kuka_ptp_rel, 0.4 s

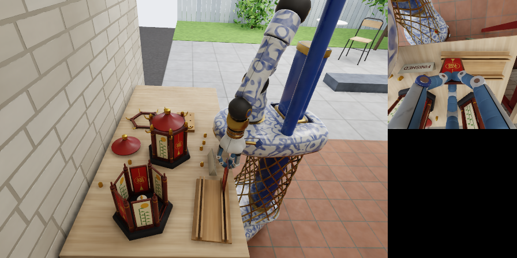R joints -93 22 -40 136 28 30 -15, 229 264 159, 0 -1 -100, 69 72 0, 3, tips 0 -9 145, 6 2 146, -11 6 147. Torso joints 592. Base. Camera 485 822 765, -16 -79 -60, -99 17 4

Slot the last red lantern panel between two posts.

PTP_REL {A1 -2.84, A2 -2.67, A3 -2.96, A4 -0.57, A5 -3.97, A6 2.70, A7 3.58}
GRIP(0.0)
SET_index({index_x -1.0, index_y 0.0, index_z 0.0})
SET_middle({middle_x 1.0, middle_y -0.4, middle_z -0.2})
